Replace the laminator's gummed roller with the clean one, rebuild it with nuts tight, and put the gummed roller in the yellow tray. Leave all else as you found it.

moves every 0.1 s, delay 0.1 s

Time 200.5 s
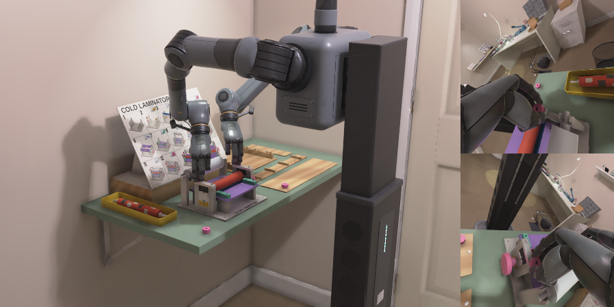C518 R503671757500600499495499400016t516530623i525564625m506562624r486543556e568571795 L471671716501600500505500600015t518469623i525437624m506437623r486457556e467561683

R502501498499552501500t503515496i499490497m500495498e537490508 L506499498500552500500
R502501498499552501500 L505499498499552500500t501471488
R502501498500552500500t504521493i499489496m500493497 L504499498499552500500
R501500498500550500500t505523493i499488496m500492497 L503498496499550500500e504482499
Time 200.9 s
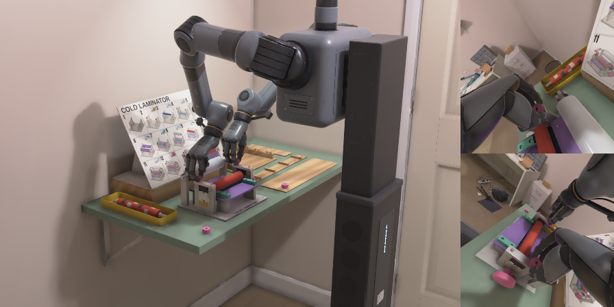C518 R503671757501600499434500425017t515529623i525563625m506562624r486543556e579567797 L472671717501600500566500575015t518468623i525437624m506436624r486457556e472554688

R500500498500544501500t506524492i499487496 L503499496499544499500e500486495
R499500498500537501500t507527490i499486495m500489495 L502499497500537499500
R499500498500534500500 L501499497500534500500t499472488
R499500499500534500500t509526491i499488496m500490496e491499499 L501499497500534500500
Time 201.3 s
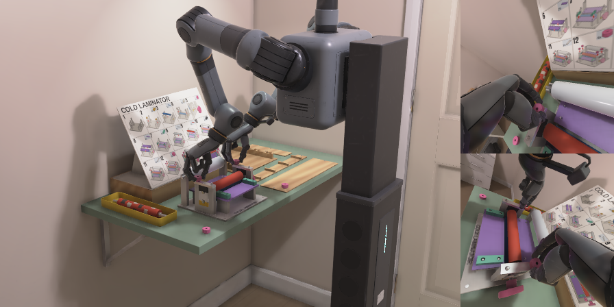C518 R503671757501600499403500477016t513529623i525561624m506562624r486543556e580560797 L472671716501600500597499523015t519468623i525436624m506437623r486457556e473547687

R500500500501533500500t511525491i499489496e500511501 L501499498500533500500
R500500501501531500500t511524492i499490496m500491496e506520502 L501499499500531500500
R501500502501520500500t511522493i499491497m500491496 L501499499499520500500
R501500503501508500500t506520494i499493498 L500498499499508500500
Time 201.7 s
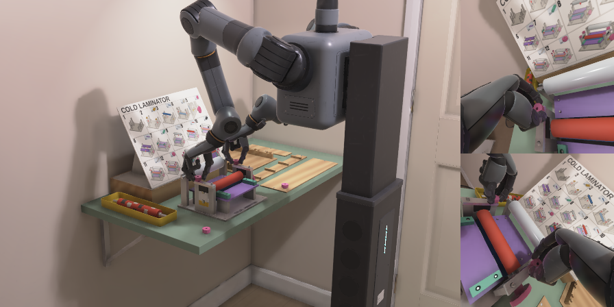C518 R503671757501600499403501523016t517530623i525560624m506564624r486543556e579565797 L472671716501600499597499477015t518468623i525435624m506437623r486457556e476541688

Rt505521493m500488495 L500499500t498476490i499515495m500510496
Lt499475490i499516495
R501500503t504516495i499494498m500491497 Lt499480493i499513496m500508497
Rt501505499i500498499m500497499 L500498501t500493498i500505499m500503499
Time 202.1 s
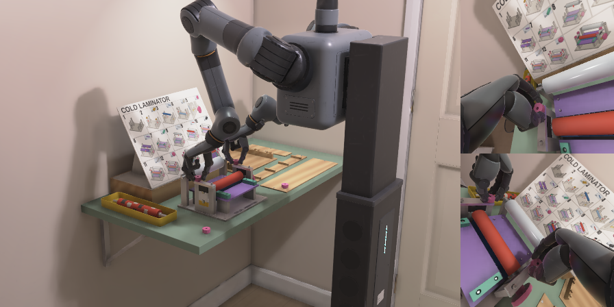C518 R503671756501600499403501524016t517530623i525560624m506564624r486543556e578565797 L472671716501600499597499476015t517468623i525435625m506437624r486457556e476541687

R501499503t500499500i500501500m500501500 Lt501501500i500500499m500500499
R502498503t500499500i500501500m500501500 L501497500t500501500i500499500m500499500
R502498502500500500500t500498500i500501500m500501500 L501496500t500501500i500498500m500498500
R501498501t500498500i500501500m500502500 L501497499t500501500i500498500m500498500
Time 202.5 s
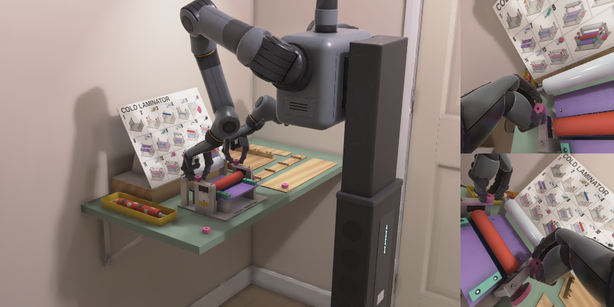C518 R503671757501600499403501524021t517528623i525563625m506566625r486543556e579564797 L472670716501600499597499476020t518471623i525433625m506435624r486457556e476540687

R501497501t500495500i501506500m500505500r500499502 L501497499t500506500i501495500m500494500r500501502
R501491501t500492500i501510500m500508500r500499505e511501501 L501492500t500509500i501493500m500491500r500501505
R501486500500501500500t500494500i501511499m500505499r500498506e514500501 L501486500t499508500r500502506
R502484500500500500500i501506500m500502500r500498506 L501486499500499500500i500498500m500497500r500502506
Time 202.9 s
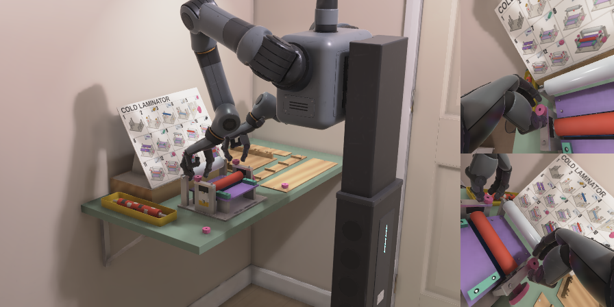C518 R504667757501600499403501525036t517521623i526573624m506573625r487541561e583564798 L472667716501600499597499475035t517478623i526426625m506427624r487459561e477537686

R503486500500496500500i500501500r500499505 L500489497500496500500r500501505
R507489501500488500500 L500493493500485500500r500500504
R513493502500480500500r500500502 L502497487500473500500
R518499504500473500500 L503501483500462500500
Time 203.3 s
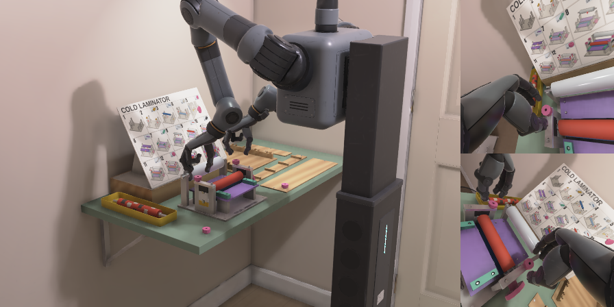C518 R506663758501600499401501513037t517520623i526574624m506573625r487540566e587560798 L473663713501600499600499491037t517480623i526426625m506426624r487460566e477535685

R522504504500468500500 L504504481500455500500
R523507504500466500500 L504507479499453500500
R523509504499465500500 L504509478499453500500
R523511505499465500500 L504511478500452500500
